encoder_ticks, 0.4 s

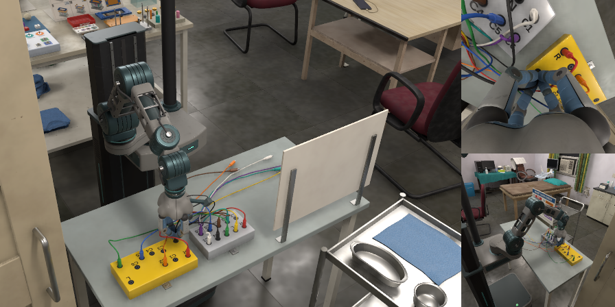R joints 73 -65 29 98 0 53 83, 516 -211 80, 0 0 -100, 0 -100 0, 3, tips 0 -12 157, 11 0 158, 0 11 158, -12 0 157. Torso joints 579. Base. Camera 1520 -892 1289, -60 53 -60, 63 77 5
2875,1304,2373,3163,2049,2653,2987,3,0,-12,157,11,0,158,0,11,158,-12,0,157,579,0,0,2048

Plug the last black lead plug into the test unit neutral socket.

2900,1270,2345,3152,2057,2676,2989,43,0,-30,157,31,0,157,0,31,157,-30,0,157,578,0,0,2048
